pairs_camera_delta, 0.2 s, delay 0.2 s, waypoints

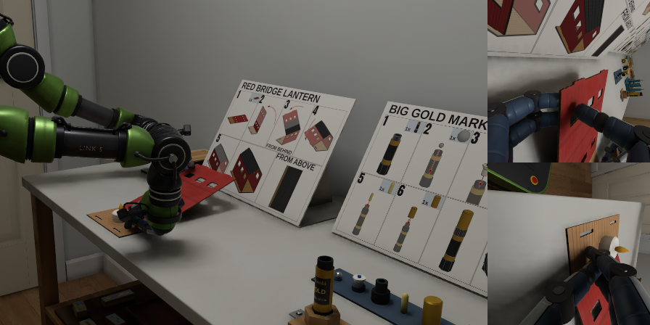R -213 147 1146, -47 49 74, -41 -86 31, 0, tips 0 30 137, 12 28 155, -12 27 155. L -124 23 1369, 66 66 -35, 13 -56 -82, 12, tips 0 15 130, 12 -15 131, -12 -14 131. Base. Camera 1236, 2 -97 -26

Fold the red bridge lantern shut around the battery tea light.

R: position x=-3 y=+12 z=+3 rotation rx=-2.0 ry=+1.1 rz=-0.3 thumb thumb_x=+0 thumb_y=+4 thumb_z=-3 index index_x=+0 index_y=-29 index_z=-8 middle middle_x=+0 middle_y=-31 middle_z=-7 | L: position x=+2 y=+2 z=+1 rotation rx=+0.3 ry=-0.1 rz=+0.1 grip=-12 thumb thumb_x=+0 thumb_y=-10 thumb_z=-5 index index_x=+0 index_y=+8 index_z=-3 middle middle_x=+0 middle_y=+9 middle_z=-3 | base forward=+0 left=+0 turn_left=+0.0
